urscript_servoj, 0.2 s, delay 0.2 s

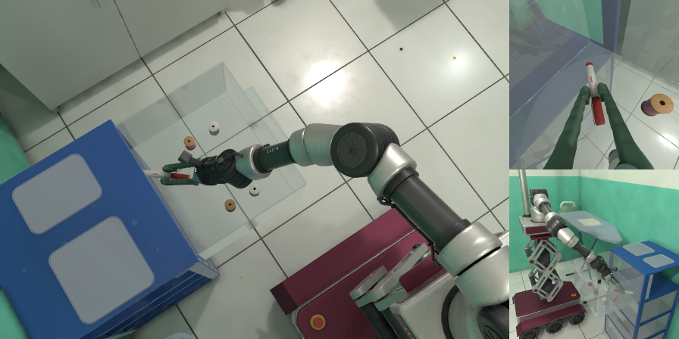R joints 92 102 49 63 -152 10 -100, 397 -658 20, 53 -46 -71, -66 -75 0, 15. Torso joints 293. Camera 383 -282 1453, -13 -18 -98, -84 55 1
servoj([1.6035, 1.7889, 0.8554, 1.0992, -2.6545, 0.1769, -1.7468])
rq_move(215)
set_torso([0.293])

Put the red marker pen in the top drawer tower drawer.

servoj([1.6038, 1.7919, 0.8566, 1.0973, -2.6574, 0.1772, -1.7474])
rq_move(170)
